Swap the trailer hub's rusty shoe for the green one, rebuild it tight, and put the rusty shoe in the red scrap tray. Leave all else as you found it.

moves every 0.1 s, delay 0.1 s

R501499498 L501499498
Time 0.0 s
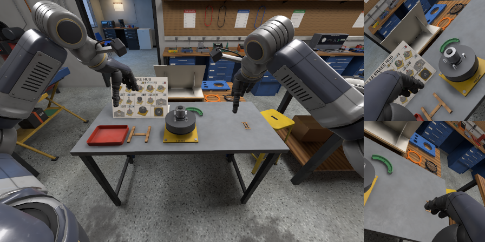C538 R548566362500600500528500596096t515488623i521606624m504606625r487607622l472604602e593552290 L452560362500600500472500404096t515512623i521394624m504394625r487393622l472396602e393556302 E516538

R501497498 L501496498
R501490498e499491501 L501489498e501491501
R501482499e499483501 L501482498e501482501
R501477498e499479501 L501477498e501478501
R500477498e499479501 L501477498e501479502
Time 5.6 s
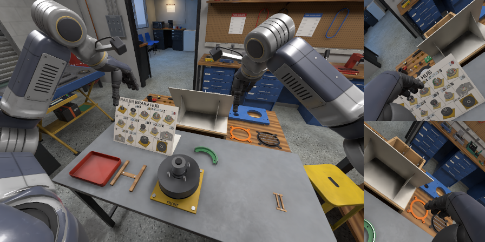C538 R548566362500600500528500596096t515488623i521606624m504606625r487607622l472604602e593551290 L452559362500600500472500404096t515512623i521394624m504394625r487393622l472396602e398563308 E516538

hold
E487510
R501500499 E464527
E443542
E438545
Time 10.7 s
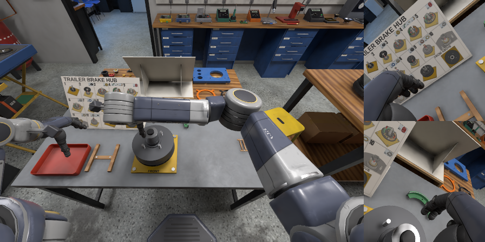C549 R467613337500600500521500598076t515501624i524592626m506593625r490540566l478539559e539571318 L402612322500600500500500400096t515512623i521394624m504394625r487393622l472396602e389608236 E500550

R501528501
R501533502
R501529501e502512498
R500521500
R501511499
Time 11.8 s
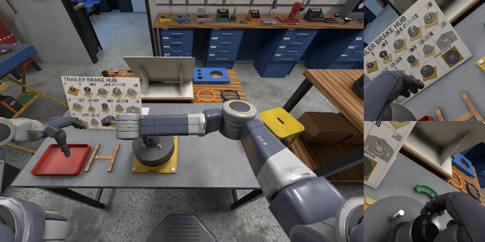C549 R467629339500600500521500598071t515504624i524590626m506589625r490540566l478539559e540579317 L402613322500600500500500400096t515512623i521394624m504394625r487393622l472396602e389608236 E500550

Rt500505500i500496500m500495500
Rt500504500i500496500m500495500
Rt500504500i500496500m500495500
Rt500504500i500496500m500495500
Rt500504500i500495500m501500500
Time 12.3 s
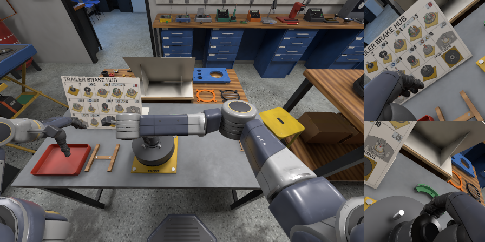C549 R467629339500600500521500598057t515511624i524583626m506582625r490540566l478539559e540579317 L402613322500600500500500400096t515512623i521394624m504394625r487393622l472396602e389608236 E500550

Rt500499500i500495500
Rt500505500i500498500m500496499
Rt501520498i499491499m499489498r500500498l500501498
Rt502534493i498485498m499483496r500500497l501500497
Rt503538490i498482497m500482495r500500497l501501497
Rt503538489i498480496m500480494r500500497l501501498
R501496499r500500497l501500498
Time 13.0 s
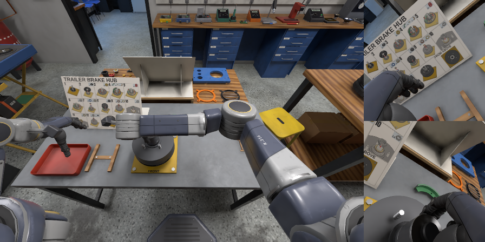C549 R467629339500600500521500598052t515514624i524580626m506580625r490540564l479539557e540579317 L402613322500600500500500400096t515512623i521394624m504394625r487393622l472396602e389608236 E500550

R501492499m500479494r500500497l500500498
R501488499r500500497l500500498
R501484499
R502482498r500501497l500501498
R502478499
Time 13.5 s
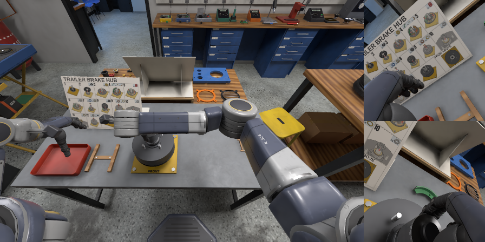C549 R467624338500600500521500598051t515514624i524580625m506580625r490540559l479540553e540577317 L402613322500600500500500400096t515512623i521394624m504394625r487393622l472396602e389608236 E500550

R501474500
R500475499r500501499l500501499e498485502
R501485498
hold
Rr499501499
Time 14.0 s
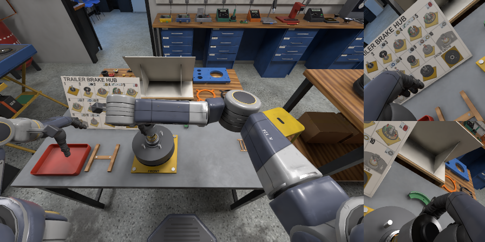C550 R467614338500600500521500598051t515514624i524580625m506580625r490541557l478542551e539571318 L402612322500600500500500400096t515512623i521394624m504394625r487393622l472396602e389608236 E500550

R501499499
R502499500t503535491i498482497m500482495r499501499
R511499505t502530493i498485497m500484496r500501499
R523500511t502526495i498486498m500486497
R536503517t501524495i498488498m500487497
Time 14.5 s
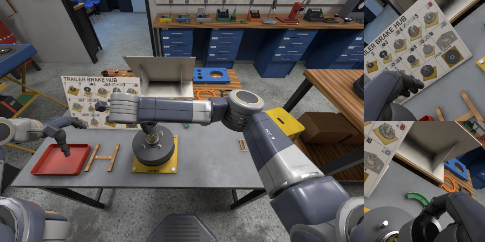C549 R470614340500600500521500598052t515513624i524580625m506580625r490542556l478542551e541571318 L402612322500600500500500400096t515512623i521394624m504394625r487393622l472396602e389608236 E500550

R545507521t501522497i499489499m500488498e543505501
R545516522t501521497m500489498e544508498
R541525520t501520497i499490499e540512495
R535534517t501520497e534518492
R529540515t501519497i499491499m501490498e527518491
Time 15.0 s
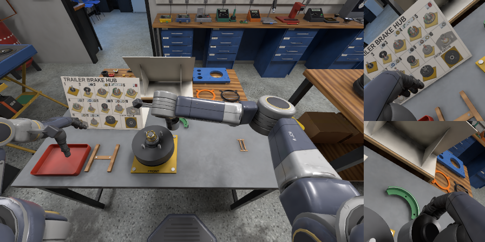C550 R494625353500600500521500598052t515513624i524580625m506580625r490543556l478542551e566578317 L402613322500600500500500400096t515512623i521394624m504394625r487393622l472396602e388608236 E500550

R526544512e523519490
R526545511t501518498e520520489
R526545511e518520488
R524545511m500491498e514519488
R520543509i498492499e509518489
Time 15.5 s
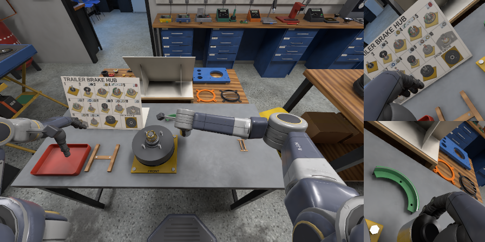C550 R506648359500600500521500598053t515512624i524579625m507580625r490543556l478542551e576587312 L402612322500600500500500400096t515512623i521394624m504394625r487393622l472396602e388608236 E500550

R514540506e504517491
R507529502e500513494
R503518500t501514499i499494500m500493499e498508497
R502508499t500505500i500498500m500498500
Rt500499500i500501500m500501500
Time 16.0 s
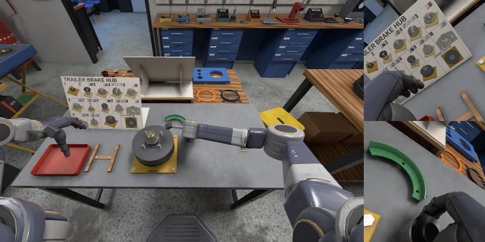C550 R511665362500600500521500598053t515512625i524580626m506580625r490543556l478542551e578595307 L402613322500600500500500400096t515512623i521394624m504394625r487393622l472396602e388608236 E500550

Rt500498500i500502500m500502500
Rt500497500i500503500m500503500
Rt500496500i500504500m500504500
Rt500492500i500509500m500509500r500500503l501498503
R500499499r500499504l500499502
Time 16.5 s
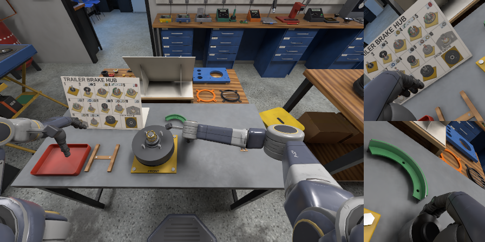C550 R512666362500600500521500598065t515506625i524586626m506586626r490543556l478541552e578595307 L402613322500600500500500400096t515512623i521394624m504394625r487393622l472396602e388608236 E500550

Rr500498507l500498505
Rr500499504
Rr500500504
Rr500500502l501500502
Rr500500502
Rt500501500r500500502l500500502
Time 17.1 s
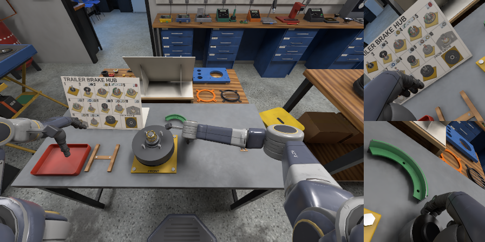C550 R511666362500600500521500598075t515502625i524591626m506591626r490541564l479539557e577595307 L402613322500600500500500400096t515512623i521394624m504394625r487393622l472396602e388608236 E500550

Rl500500502
R501497499r500499501
R501488498
R499477498t500503500i500497500m500496500
R495465496t500511500i500489500m500488500e500485507
R489456493t500511500e497480510
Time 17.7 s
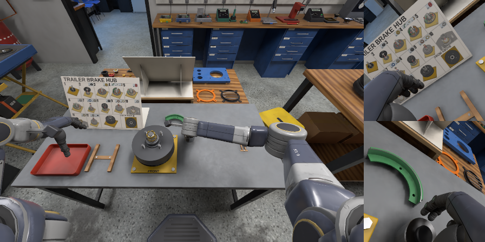C550 R511658361500600500521500598070t515504625i524589626m506589626r490540566l478539560e578593308 L402613322500600500500500400096t515512623i521394624m504394625r487393622l472396602e388608236 E500550

R482455489t500502500i499500500m500499500e490481511
R477457487t500508499i499497499m500497499r500500498l500500498e484482512
R475458486t500499500i500499500m500499500r500500501l501500500e480482512
R474458485t500505499i500495499m500495499r500500499l501500499e478483511
R474459485t499500500i500498500m500499500r500500501l500500501e476483510
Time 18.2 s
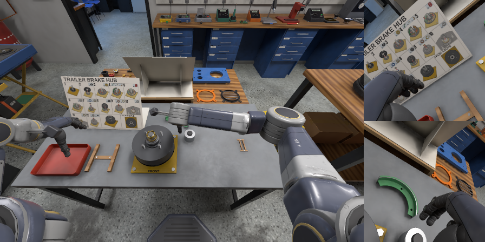C550 R499634355500600500521500598052t515514624i523581625m506580625r490540565l479539559e572583314 L402613322500600500500500400096t515512623i521394624m504394625r487393622l472396602e389608236 E500550

R472463484t500506500i500497500m500498500e473484509
R466470481t500499500i500500501m500501500e466485508
R461479478m500501500e460489505
R459488477t500497500i500501500e458492502
R459496477
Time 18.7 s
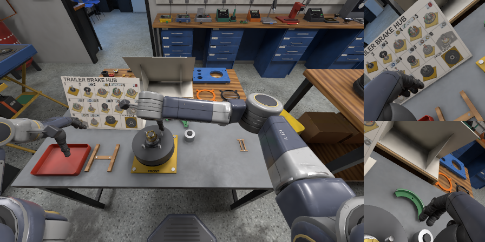C550 R480618345500600500521500598049t515515624i523579626m506579625r490540566l478539560e555575319 L402613322500600500500500400096t515512623i521394624m504394625r487393622l472396602e389608236 E500550

R468502482
R480504488500500501500
R491503494
R499501497
hold
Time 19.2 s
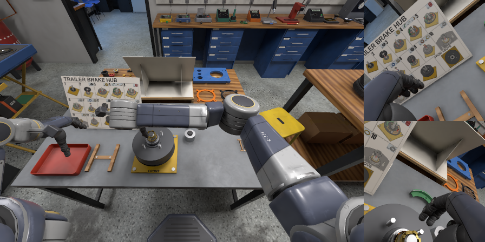C549 R467619339500600500521500598050t515514624i523579625m506579625r490540566l478539560e540574318 L402612322500600500500500400096t515512623i521394624m504394625r487393622l472396602e389608236 E500550

hold
R500510499500501500500
R500520499
R501522499e499509498
R502519499e500505499
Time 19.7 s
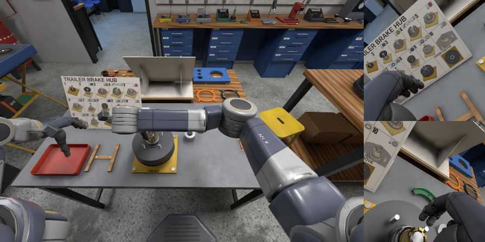C549 R467625339500600500522500598050t515514624i523579625m506579625r490540566l478539560e539577317 L402612322500600500500500400096t515512623i521394624m504394625r487393622l472396602e389608236 E500550

R502510499e499504499
R501502499500500500500
hold
Rt500505500i500496500m500496500
Ri500495500m500495500
Rt500505500i500495500
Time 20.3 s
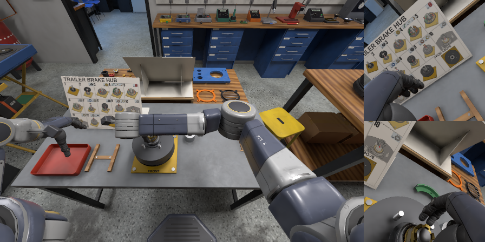C549 R467629339500600500522500598046t515516624i523577626m506577625r490540566l478539560e539579317 L402613322500600500500500400096t515512623i521394624m504394625r487393622l472396602e389608236 E500550

Rt500504500i500495500m500495500
Rt500504500i500495500m500496500
Rt500504500i500495500m500496500
Rt500504500i500495500m500495500
Rt500499500i500499500m500498500
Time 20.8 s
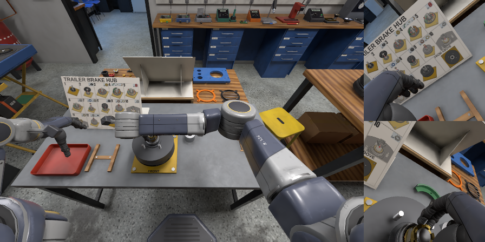C549 R467629339500600500522500598035t515521624i523570626m506571625r490540566l478539560e539579317 L402613322500600500500500400096t515512623i521394624m504394625r487393622l472396602e389608236 E500550

Rt501512497i499494498m500495498r500500499l501500499
Rt502525493i499488497m500490496r500500497l501500497
Rt503535488i498483495m499485494
R501496499t503534488m499484494r500500497l501500497
R501493499t503535486i497482494m500482493r500500497l500500498
R502491499t503537485i497481493m500481492l500500498
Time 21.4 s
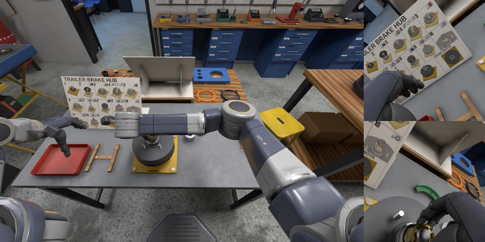C550 R467628339500600500522500598029t516525624i524567625m505569625r490540562l479539556e539579316 L402613322500600500500500400096t515512623i521394624m504394625r487393622l472396602e389608236 E500550

R502490499t503534487i498482494m500482493r500500497l500500498
R501489499t502526491i499486496m500486495l500501498
R501486499r500501497l500501498
R501484499t502527491l500501498
R501484499l500501498
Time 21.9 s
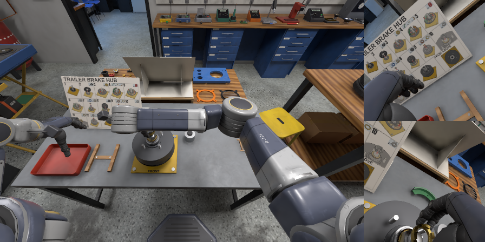C549 R467622339500600500522500598029t515524624i525567625m506569625r490540558l479540553e539577317 L402613322500600500500500400096t515512623i521394624m504394625r487393622l472396602e389608236 E500550

R501489499r500501499
hold
hold
Rt503527491i497487496r499501499
R503500499t503524493i497488497m500488496l500501499
R513500501500501500500t502519495i497490498m500490497r499501499e510498502
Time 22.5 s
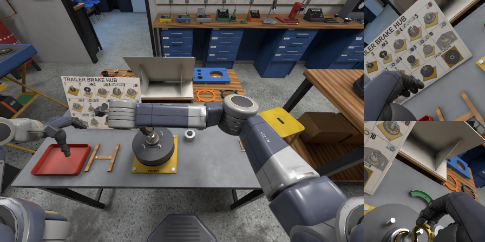C549 R467618339500600500522500598029t515524624i525567625m506569625r490542557l478541551e539575317 L402613322500600500500500400096t515512623i521394624m504394625r487393622l472396602e389608236 E500550

R526500504500503500500t502516496i498492498m500492497r500501499e522498504
R539501507500504500500t501514497i499493498m500493498
R549503510500504500500t501512497i499494498
R551508510500504500500t501511498m500494499e546507498
R550515509500504500500i499495499e545509494
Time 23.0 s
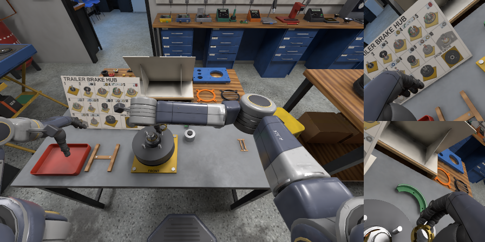C549 R483619342500600500527500596030t516523624i524568625m506570625r490543556l478542550e554576318 L402612322500600500500500400096t515512623i521394624m504394625r487393622l472396602e389608236 E500550

R548520509500504500500m500494498e543511491
R546525509500505499500t500511498e541513488
R544528509500505499500t500509498i499496499m500495498e537513486
R542530509500504500500e535512484
R542531508500504500500e533513482
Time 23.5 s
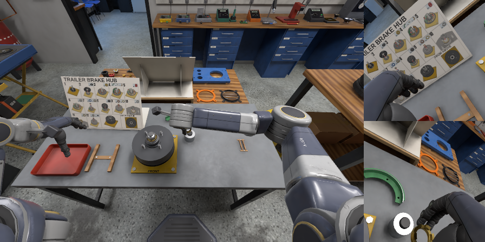C549 R509632348500600500535500594031t516523624i524568625m506569625r490543556l478542550e577582313 L402613322500600500500500400096t515512623i521394624m504394625r487393622l472396602e388608236 E500550

R543531508501505500500e531512480
R543531508501505500500e528511479
R542531509500504500500e526510479
R542531509500504500500t500511498i500495499e523509479
R541531508500505500500t500510498i500496499e519509480
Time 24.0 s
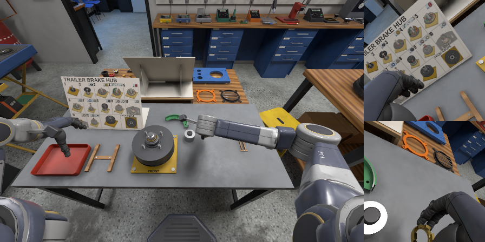C549 R532650353500600500543500590031t516523624i523568625m506569625r490543556l478542550e594589301 L402613322500600500500500400096t515512623i521394624m504394625r487393622l472396602e388608236 E500550

R534532506501504500500t500511498i499495499e513510484
R525532504501502499500t500512498m501494498e506512488
R513525502500501500500e500510494
R504517500t500509498i499496499m500495498e497506498
R500508499t500503500i500499500m499498500
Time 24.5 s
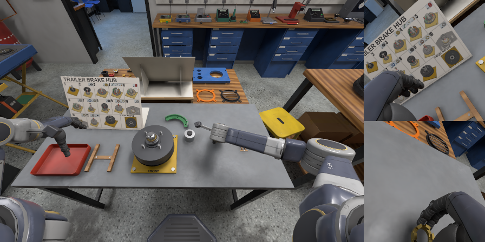C549 R548667356500600500548500588031t515523625i523568625m507570625r490543556l478542550e600594293 L402612322500600500500500400096t515512623i521394624m504394625r487393622l472396602e388608236 E500550

Rt500499500i500501500m499501500
Rt500498500i500502500m500502500
Rt500496500i500503500m500503500
Rt500495500i500504500m500504500
Rt500493500i500508500m500507500r500499504l500498503
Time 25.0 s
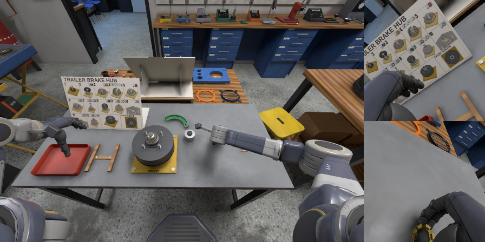C549 R548669357500600500548500588036t515521624i523570625m506572625r490543556l478542550e600595293 L402613323500600500500500400096t515512623i521394624m504394625r487393622l472396602e388608236 E500550

Rt500493500i500509500l501497504
Rt500494500i500508500m501505500r500498507l500499504
Rm501503500r500499503l500499502
Rr500500502l500500502
Rt500501500i501500500m500501500r500500504l501499505
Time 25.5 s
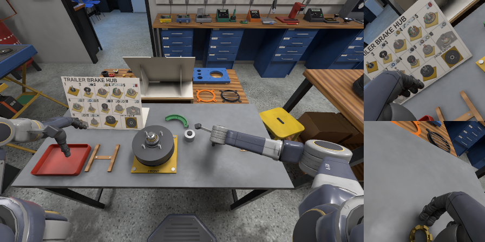C549 R548669357500600500548500588051t515513624i523580625m507579625r490541562l478540555e600595293 L402613323500600500500500400096t515512623i521394624m504394625r487393622l472396602e388608236 E500550

Rt500506500i500498500m500498500
Rt501511499i500496500m500496500r500500501l501500501
Rt501514498i499494499m500494499r500500497l501500497
R501499500t501511498i499494499m500495499
R501493499t499494501i500500501m500502501r500500502l500500502
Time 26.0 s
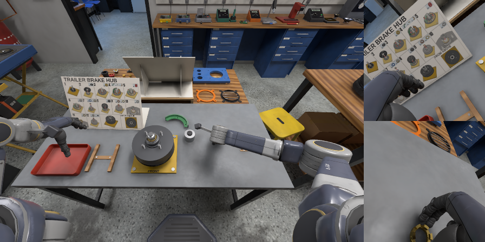C549 R548669357500600500548500588036t516524623i523576625m507575624r490541563l479539557e599595293 L402613323500600500500500400096t515512623i521394624m504394625r487393622l472396602e388608236 E500550

R500486499t499487502i501505501m500505501r500500502
R498480498t499487501m500505500r500500502l500500502
R493476497500498500500t500495500m500503500r500500501l500500501
R481473495500495500500e497487511
R469470492500492500500t500502500
